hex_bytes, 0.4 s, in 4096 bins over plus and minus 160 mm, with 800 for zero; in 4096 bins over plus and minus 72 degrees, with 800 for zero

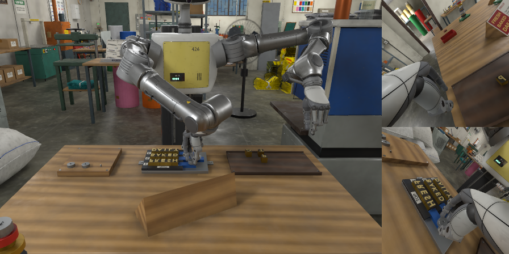R 7 437 887, -1 100 2, -46 -2 89, 18, tips 16 34 134, 25 68 135, 6 67 135, -11 47 60. L 419 346 947, 0 100 0, -6 0 100, 14, tips 15 -29 134, 16 -73 136, 7 -47 80, -11 -43 71. Base. Camera 478, 0 34 94, 100 0 0

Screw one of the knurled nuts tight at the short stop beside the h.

80C8107FD8067E3D9DF8F800800800800800800800800800800800800800800800800800800DD5800800800800800800800800800800800800800800800
